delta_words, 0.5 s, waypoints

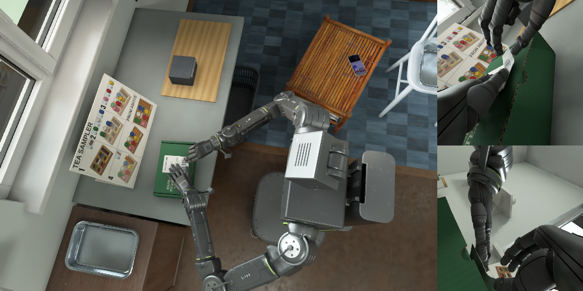R -247 1172 311, -88 44 -18, -30 -80 -52, 15, tips 13 25 105, 20 53 105, 5 53 105, -9 34 55, -18 33 49. L -266 1232 221, -15 98 13, 55 20 -81, 26, tips 47 -88 62, 22 -121 80, 3 -131 83, -15 -122 81, -34 -103 71. Base. Camera 2095, -10 95 30, 99 10 0

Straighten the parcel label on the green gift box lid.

R left 1 tipaway 0 close 1t499500500m500500500r500500500l500500500 L down 14 near 1 tipaway 0 close 1t500500500i501500501m501502503r500500501l500501501 B500500500
